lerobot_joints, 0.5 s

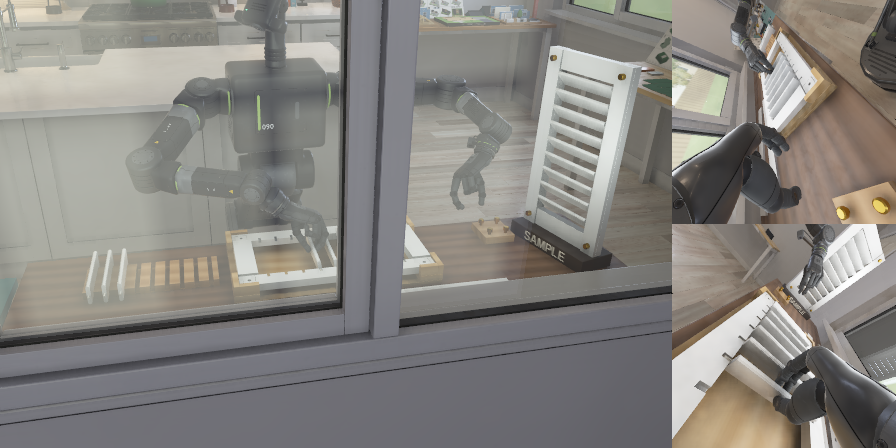R joints 70 36 -79 100 83 -41 -31, 478 2 839, 21 18 -96, 9 98 20, 8, tips 14 33 124, 24 56 126, 6 57 125, -10 42 56, -22 42 51. L joints 67 84 -67 88 126 -61 -100, 463 459 906, 41 5 -91, -12 99 0, 53, tips 15 -13 124, 24 -81 126, 6 -81 125, -10 -40 66, -22 -39 59. Torso joints 254. Base. Camera 1936 -357 1653, -86 25 -45, 27 96 1
{"right_j1.pos": 69.7, "right_j2.pos": 35.5, "right_j3.pos": -79.3, "right_j4.pos": 99.7, "right_j5.pos": 82.6, "right_j6.pos": -41.0, "right_j7.pos": -31.1, "right_grip.pos": 9, "right_thumb_x.pos": 13.9, "right_thumb_y.pos": 33.5, "right_thumb_z.pos": 124.3, "right_index_x.pos": 23.5, "right_index_y.pos": 56.3, "right_index_z.pos": 125.6, "right_middle_x.pos": 5.7, "right_middle_y.pos": 57.2, "right_middle_z.pos": 125.1, "right_ring_x.pos": -10.4, "right_ring_y.pos": 42.3, "right_ring_z.pos": 56.0, "right_little_x.pos": -21.9, "right_little_y.pos": 41.6, "right_little_z.pos": 51.2, "left_j1.pos": 67.0, "left_j2.pos": 84.4, "left_j3.pos": -67.3, "left_j4.pos": 87.5, "left_j5.pos": 125.6, "left_j6.pos": -60.8, "left_j7.pos": -100.3, "left_grip.pos": 55, "left_thumb_x.pos": 14.8, "left_thumb_y.pos": -12.8, "left_thumb_z.pos": 124.2, "left_index_x.pos": 23.7, "left_index_y.pos": -80.5, "left_index_z.pos": 125.5, "left_middle_x.pos": 6.2, "left_middle_y.pos": -81.4, "left_middle_z.pos": 125.2, "left_ring_x.pos": -9.8, "left_ring_y.pos": -40.0, "left_ring_z.pos": 66.4, "left_little_x.pos": -21.6, "left_little_y.pos": -39.2, "left_little_z.pos": 59.1, "t1.pos": 254.1, "forward.pos": 0.0, "left.pos": 0.0, "turn_left.pos": 0.0}

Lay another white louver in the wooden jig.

{"right_j1.pos": 73.4, "right_j2.pos": 40.9, "right_j3.pos": -77.8, "right_j4.pos": 103.5, "right_j5.pos": 88.0, "right_j6.pos": -44.5, "right_j7.pos": -32.6, "right_grip.pos": 24, "right_thumb_x.pos": 14.9, "right_thumb_y.pos": 27.3, "right_thumb_z.pos": 124.3, "right_index_x.pos": 23.5, "right_index_y.pos": 65.6, "right_index_z.pos": 125.6, "right_middle_x.pos": 5.8, "right_middle_y.pos": 65.4, "right_middle_z.pos": 125.0, "right_ring_x.pos": -9.9, "right_ring_y.pos": 40.3, "right_ring_z.pos": 60.4, "right_little_x.pos": -21.4, "right_little_y.pos": 40.0, "right_little_z.pos": 55.8, "left_j1.pos": 66.9, "left_j2.pos": 84.3, "left_j3.pos": -67.3, "left_j4.pos": 87.6, "left_j5.pos": 125.5, "left_j6.pos": -60.8, "left_j7.pos": -100.3, "left_grip.pos": 56, "left_thumb_x.pos": 14.6, "left_thumb_y.pos": -13.1, "left_thumb_z.pos": 124.2, "left_index_x.pos": 23.7, "left_index_y.pos": -80.4, "left_index_z.pos": 125.5, "left_middle_x.pos": 6.2, "left_middle_y.pos": -81.2, "left_middle_z.pos": 125.7, "left_ring_x.pos": -9.9, "left_ring_y.pos": -39.4, "left_ring_z.pos": 65.8, "left_little_x.pos": -21.1, "left_little_y.pos": -39.4, "left_little_z.pos": 58.7, "t1.pos": 254.7, "forward.pos": 0.0, "left.pos": 0.0, "turn_left.pos": 0.0}
